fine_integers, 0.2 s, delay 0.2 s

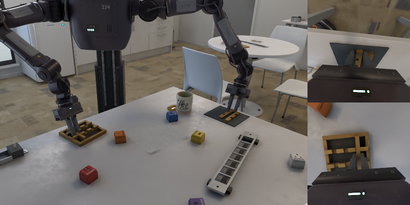R 427 -79 26, 22 27 -94, 78 -63 0, 11. L 179 661 22, 25 -24 -94, 71 70 1, 27. Base. Camera 1435 242 640, -91 1 -42, 1 100 1
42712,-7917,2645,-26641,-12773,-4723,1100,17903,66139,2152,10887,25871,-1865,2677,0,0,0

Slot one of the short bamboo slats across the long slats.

42680,-7933,2225,-26655,-12771,-4705,21,18092,66118,2242,10888,25877,-1866,2677,-1,-1,2
